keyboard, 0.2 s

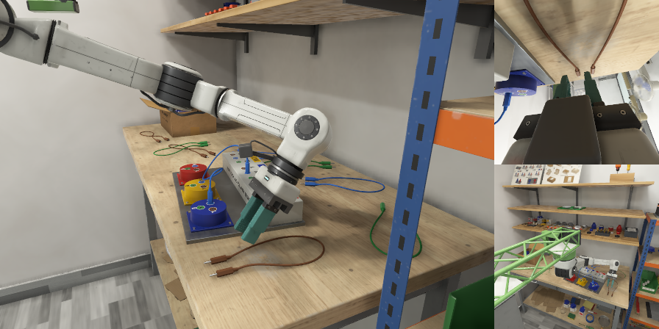R -4 331 556, -54 82 -21, 36 0 -93, 30. Base. Camera 387, 0 33 94, 100 1 0

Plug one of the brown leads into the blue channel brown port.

> a26 f15 s10
